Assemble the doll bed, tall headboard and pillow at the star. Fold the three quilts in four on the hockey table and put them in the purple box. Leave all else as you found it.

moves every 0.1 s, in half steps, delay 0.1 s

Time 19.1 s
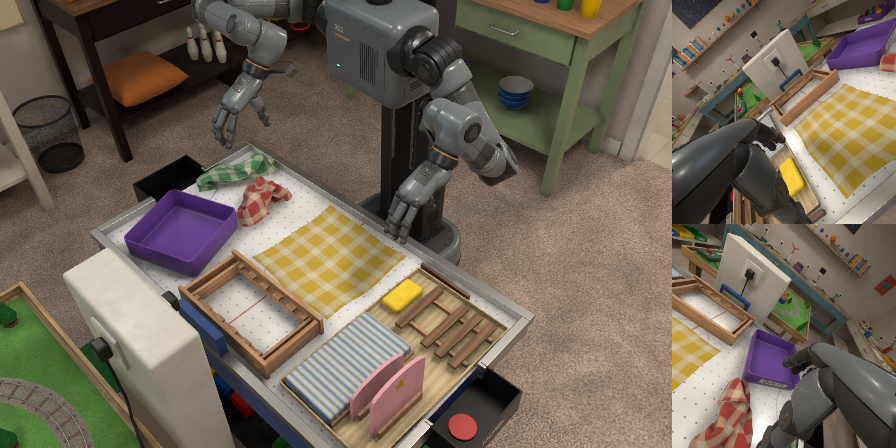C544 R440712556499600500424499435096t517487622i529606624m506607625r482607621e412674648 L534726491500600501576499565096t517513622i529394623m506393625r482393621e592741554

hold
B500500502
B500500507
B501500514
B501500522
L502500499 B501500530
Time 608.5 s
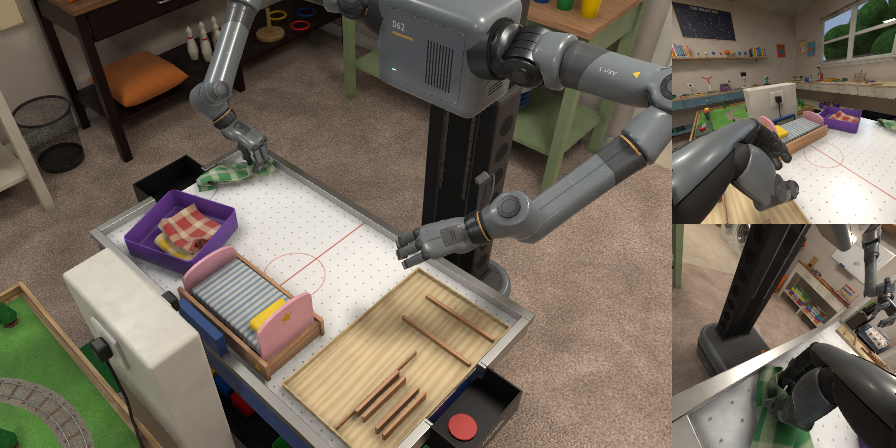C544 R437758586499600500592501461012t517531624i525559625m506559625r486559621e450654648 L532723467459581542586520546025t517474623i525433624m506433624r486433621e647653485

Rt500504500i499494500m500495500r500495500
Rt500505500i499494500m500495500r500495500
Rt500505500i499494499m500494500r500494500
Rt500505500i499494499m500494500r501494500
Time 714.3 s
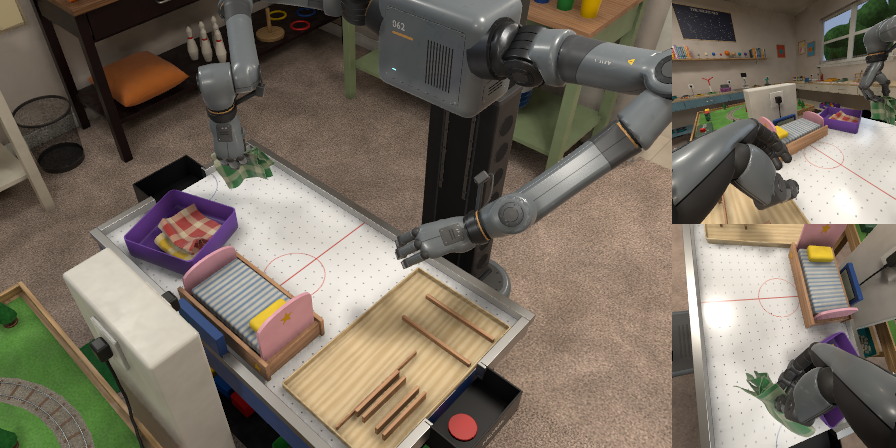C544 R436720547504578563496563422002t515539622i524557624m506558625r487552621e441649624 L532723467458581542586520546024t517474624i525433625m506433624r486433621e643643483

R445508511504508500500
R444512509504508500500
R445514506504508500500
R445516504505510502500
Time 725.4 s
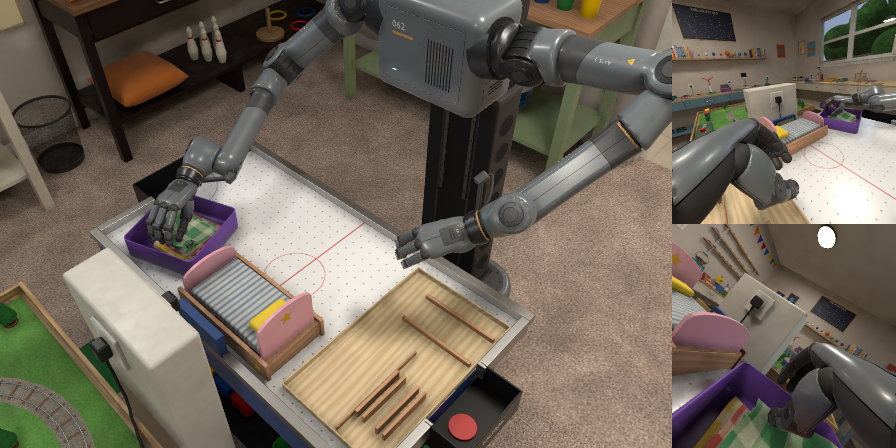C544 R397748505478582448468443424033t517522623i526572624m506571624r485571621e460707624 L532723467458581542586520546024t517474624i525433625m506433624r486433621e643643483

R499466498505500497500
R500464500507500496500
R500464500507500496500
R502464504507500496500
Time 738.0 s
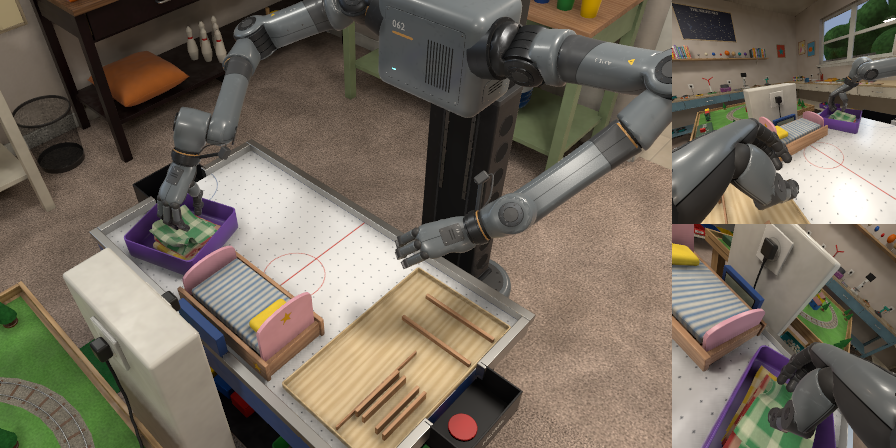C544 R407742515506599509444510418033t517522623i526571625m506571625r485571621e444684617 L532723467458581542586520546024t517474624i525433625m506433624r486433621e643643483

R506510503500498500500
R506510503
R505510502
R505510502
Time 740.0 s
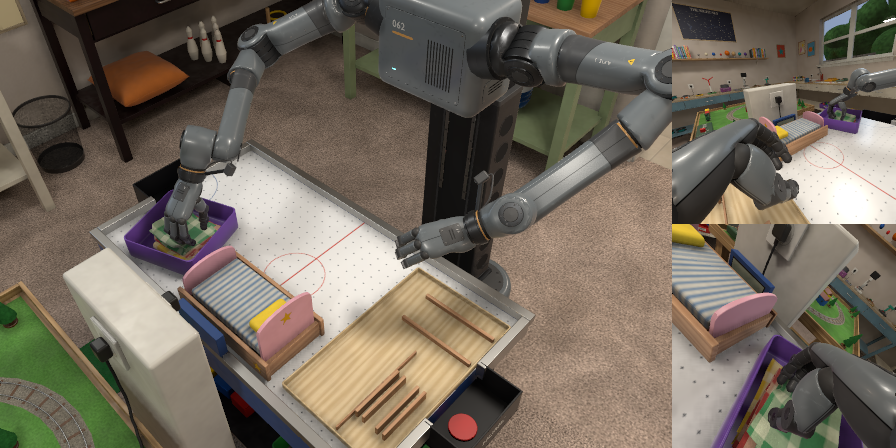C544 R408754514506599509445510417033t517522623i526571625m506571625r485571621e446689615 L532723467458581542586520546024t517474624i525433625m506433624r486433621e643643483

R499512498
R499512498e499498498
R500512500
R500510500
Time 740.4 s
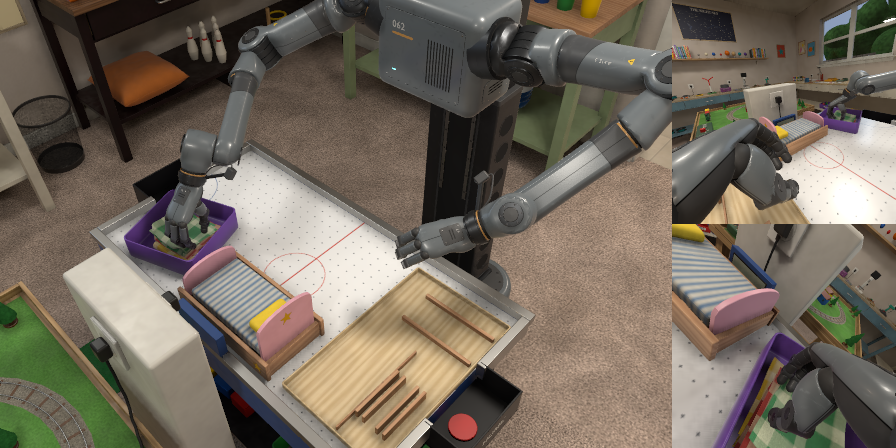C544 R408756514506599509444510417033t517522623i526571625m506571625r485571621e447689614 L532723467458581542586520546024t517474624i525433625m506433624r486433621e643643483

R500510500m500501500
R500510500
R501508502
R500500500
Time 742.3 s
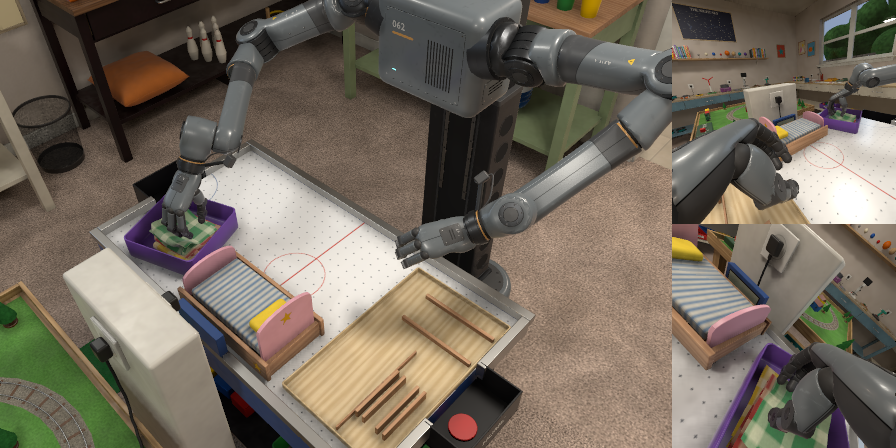C544 R408745514503600504444505417033t517522623i526571625m506571624r485571621e445686619 L532723467458581542586520546024t517474624i525433625m506433624r486433621e643643483

R501460511491496505500
R504464516489494506500
R504466521489494506500
R504468525491494505500
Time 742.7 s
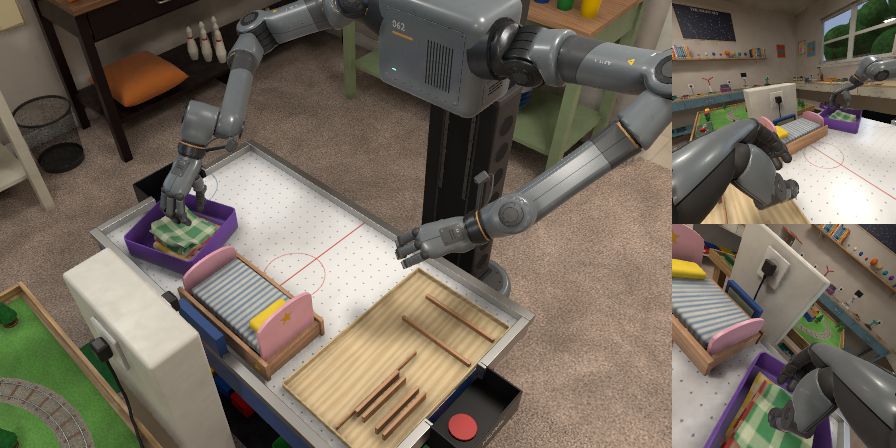C544 R409738516499600498447498415033t517522623i526571625m506571624r485571621e445683624 L532723467458581542586520546024t517474624i525433625m506433624r486433621e643643483

R504470529491494505500
R503474532491496505500
R504474534491496505500
R505478536493496504500
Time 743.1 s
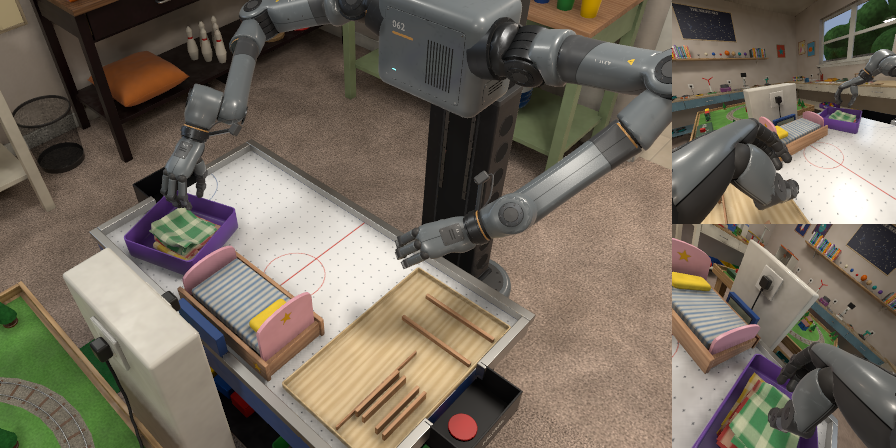C544 R409732522496599491450490414033t517522623i526571625m506571624r485571621e447679634 L532723467458581542586520546024t517474624i525433625m506433624r486433621e643643483

R505480536493496504500
R505482536493496504500
R504484538495496503500e512456541
R505486540495496503500
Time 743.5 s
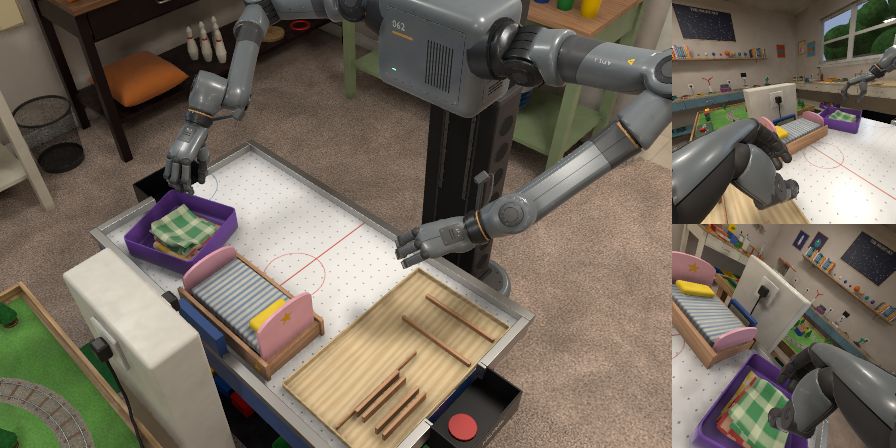C544 R410728530493599485453484413033t517522623i526571625m506571624r485571621e449673643 L532723467458581542586521546024t517474624i525433625m506433624r486433621e643643483

R505486540493496504500
R505488540493498504500
R504490538495498503500
R502492535496496502500
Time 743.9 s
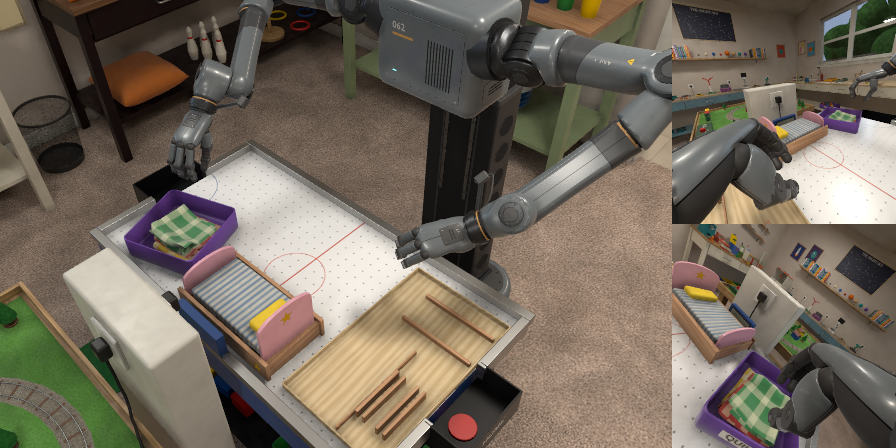C544 R411725538491598480456478413033t517522623i526571625m506571624r485571621e453663652 L532723467458581542586520546024t517474624i525433625m506433624r486433621e643643483

R503494528496496502500
R504496521496498502500
R504496516
hold
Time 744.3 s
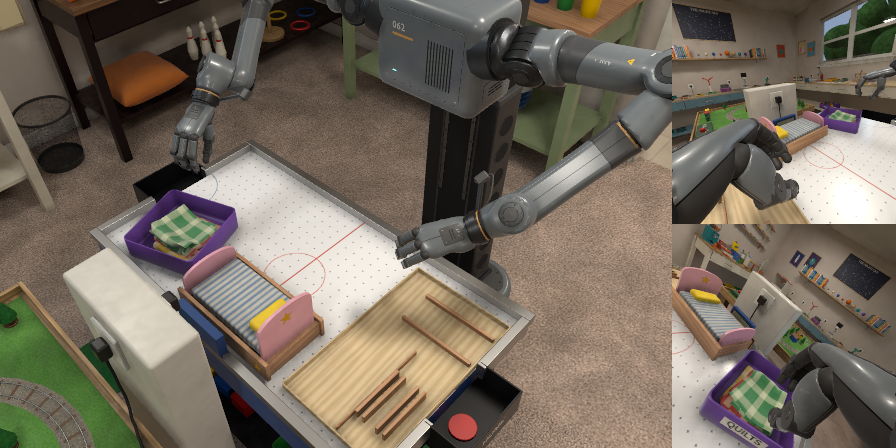C544 R412723544490597478458475413033t517522623i526571625m506571624r485571621e456656656 L532723467458581542586520546024t517474624i525433625m506433624r486433621e643643483

hold
hold
hold
R502498504t500497500i500504500m500504500r500504500 L503498501t500503500i500497500m500498500r500497500
R505494509t500491500i501509500m500509500r499510500 L503494501t500508500i501492500m500492500r499491500
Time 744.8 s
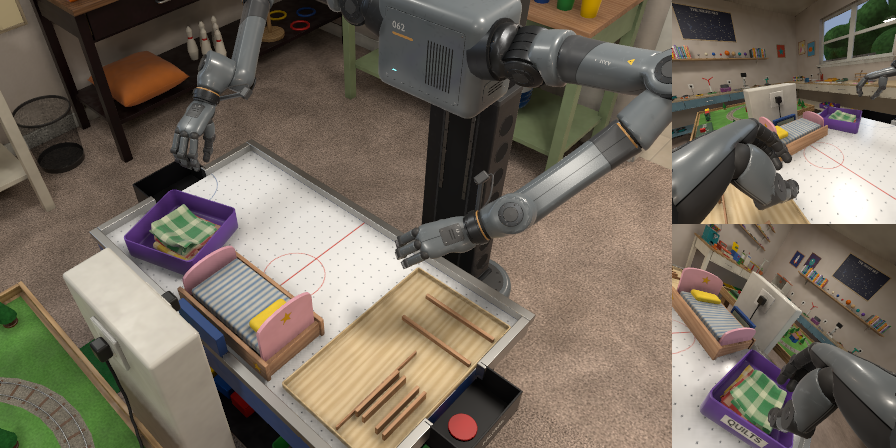C544 R412723544490597478458475413033t517522623i526571625m506571624r485571621e457655656 L532723467458581542586520546024t517474624i525433625m506433624r486433621e643643483

R507490514502500499500t500486500i501514500m500514500r499513500 L505490502501500497500t500514500i501487500m500487500r499486500
R512486519t500483500i502516500m500517500r498517500 L506486503t500517500i502484500m500484500r499485500
R513484525502500499500t500482500i502517500m500518500r499516500 L509484504501500497500t500518500i502482500m500483500r498483500
R516480523504500498500t501486501i502517500m500518500r498517500 L510482502500500496500t500518500i502482500m500482500r498483500
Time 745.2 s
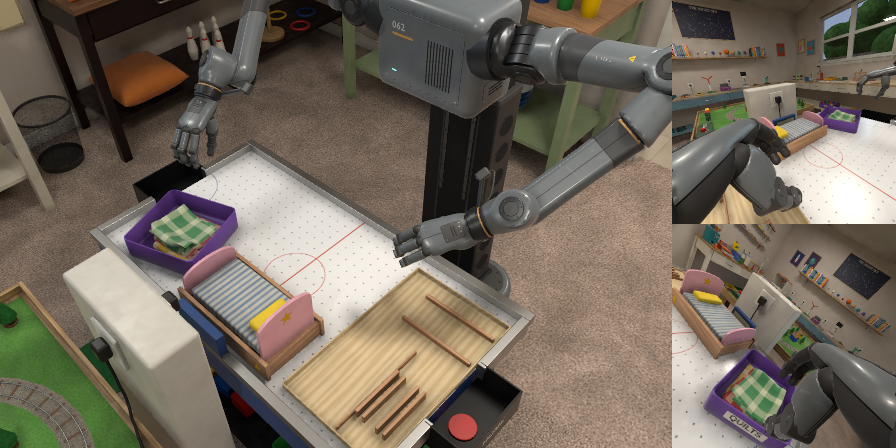C544 R414721548490597478458476412065t517506624i527588625m506588624r484588621e459646657 L533721467460581542587519546054t517489624i527418625m506418625r484418621e645643486

R516480519t500485499i501515499m500516500r499514500 L512482501500500496500t500517499i501485501m500482500r498483500
R516484519504500498500t500489498 L510484502501500497500t500516498i501486499m500483500r499487500
R518488527i500504499r499507500 L510484502501500497500r499492500
R517480527503500496500r500504500 L510480502500500496500i500495499r499494499
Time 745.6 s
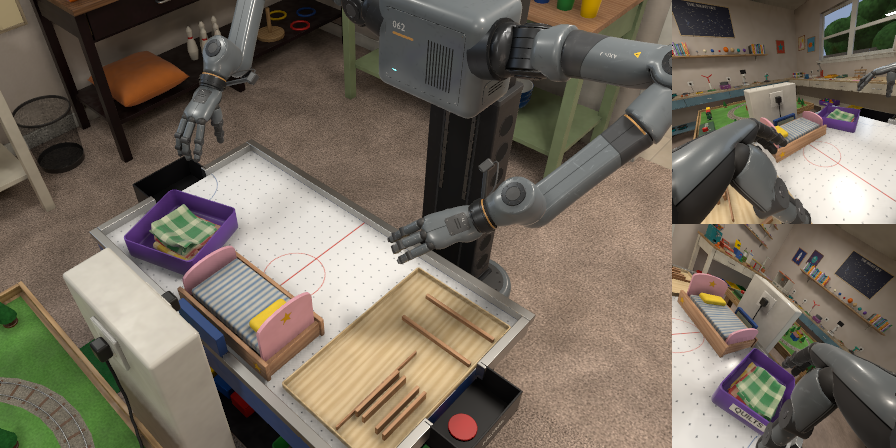C544 R417718552491598481458479412096t517490623i529605624m506606625r482603621e461633654 L535718467462582542587517547092t517508623i529399625m506398625r483399622e647643488

R518480531 L511478503500500496500
R518482531504500498500 L511480503502500495500
R518480527504500498500 L513480502502500495500r500499500
R519482528505500497500 L512480501500500496500
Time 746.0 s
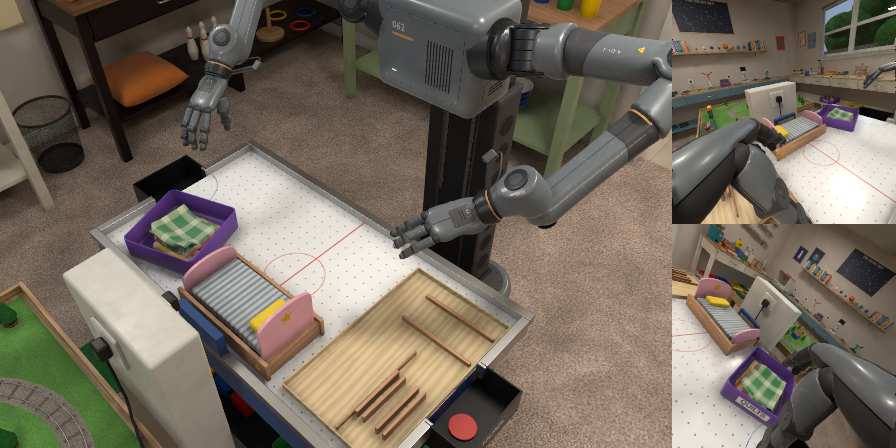C544 R420713558492598482458481412096t517487622i529606623m506607625r482607621e467626656 L537713468464584542587514547096t517513622i529396624m506393625r482393621e650643491

R517482527 L510482502500500496500
R514484522504500498500 L508484503
R511486517 L507486501501500497500
R507492514 L504492500
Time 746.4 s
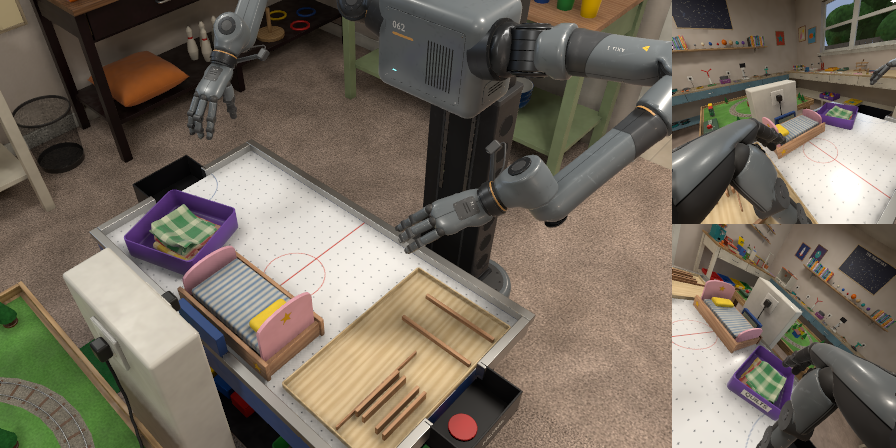C544 R424709564493599486457484411096t517487622i529606623m506607625r482607621e475619658 L540709469467585542588511547096t517513622i529396624m506393625r482393621e653644494

R504494507 L504494500
R502498504502500499500
hold
hold
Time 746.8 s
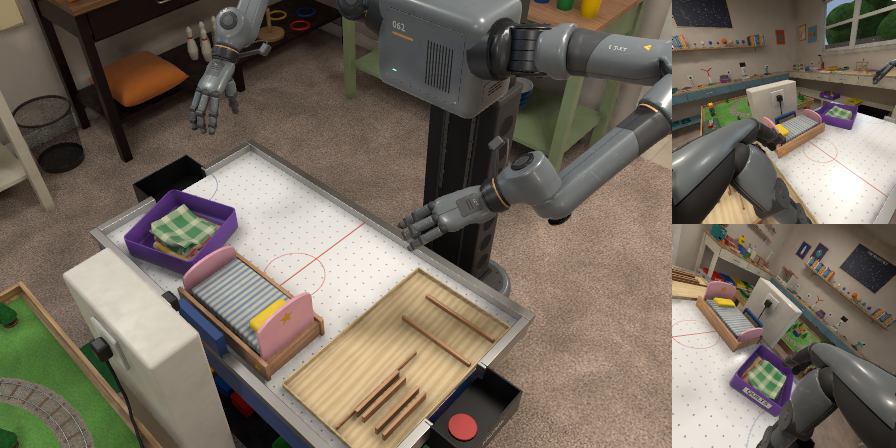C544 R425708566493599486457485411096t517487622i529606623m506607625r482607621e476618658 L541708468467585542588510547096t517513622i529396624m506393625r482393621e653644495

hold
hold
hold
hold
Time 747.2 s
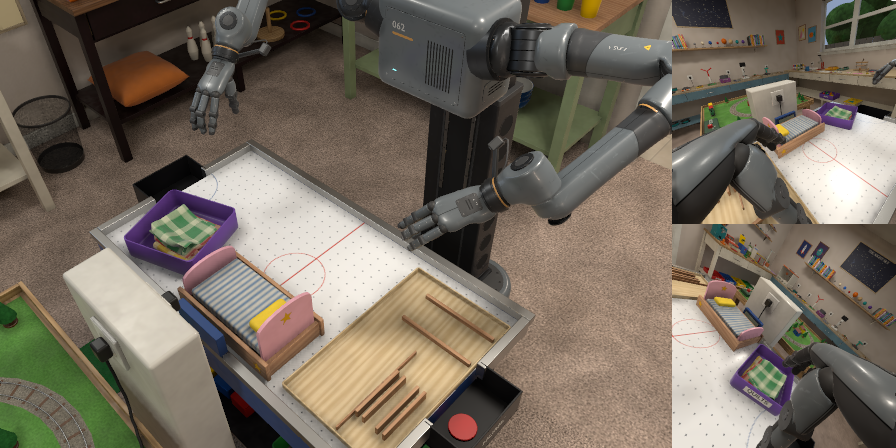C544 R425708566494599486457485411096t517487622i529606623m506607625r482607621e476618658 L541708468467585542588510547096t517513622i529396624m506393625r482393621e653644495

hold
hold
hold
hold
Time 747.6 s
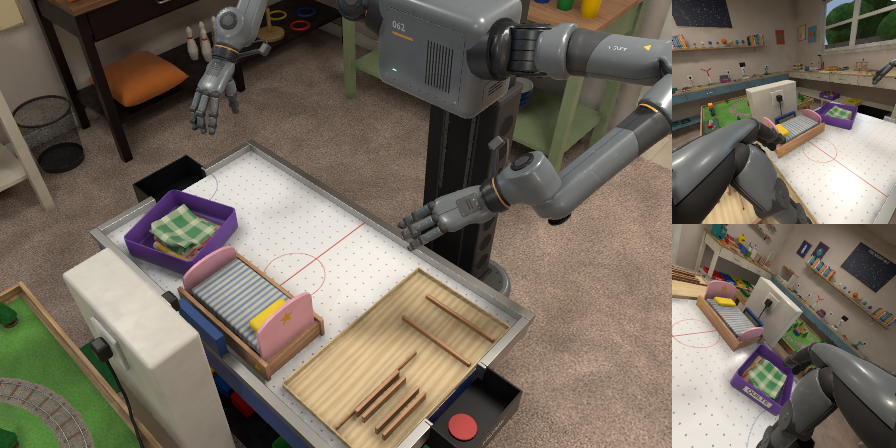C544 R425708566494599486457485411096t517487622i529606623m506607625r482607621e476618658 L541708468467585542588510547096t517513622i529396624m506393625r482393621e653644494

hold
hold
hold
hold
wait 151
done
